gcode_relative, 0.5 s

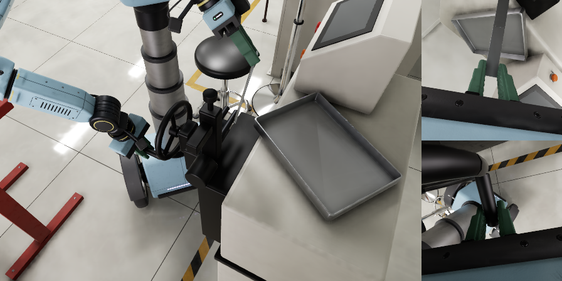R 338 -117 184, -2 33 -95, 68 -69 -25, 18. L 455 135 563, 46 46 -76, -88 36 -31, 19. Camera 908 -78 964, -57 16 -81, 29 96 -2

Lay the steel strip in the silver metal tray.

T1 G91 G1 X0.0 Y0.1 Z0.0 A0.0 B0.0 C0.0 S12.2
T2 G91 G1 X22.9 Y41.0 Z-22.4 A-25.8 B-6.1 C29.0 S0.2
